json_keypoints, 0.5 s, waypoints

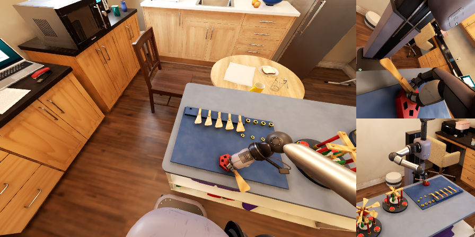R 322 -174 53, 7 5 -100, -52 85 1, 7, tips 12 29 104, 21 48 105, 8 48 105, -9 36 47. Base. Camera 121 15 605, 58 13 -81, 23 -97 0
{"arm": {"points": [314.1, -179.9, 172.7, 329.5, -185.3, 53.0, 315.5, -162.5, 53.2], "thumb": [12.3, 28.8, 104.3], "index": [20.5, 48.4, 105.3], "middle": [7.5, 47.8, 105.4], "ring": [-8.6, 35.8, 46.7]}, "base": [0.0, 0.0, 0.000]}

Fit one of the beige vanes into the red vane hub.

{"arm": {"points": [314.2, -180.8, 164.6, 327.7, -183.4, 44.9, 317.2, -166.4, 45.0], "thumb": [14.3, 51.8, 95.3], "index": [18.5, 41.5, 102.3], "middle": [3.8, 32.7, 97.2], "ring": [-8.6, 35.8, 46.6]}, "base": [0.0, -0.2, 0.000]}
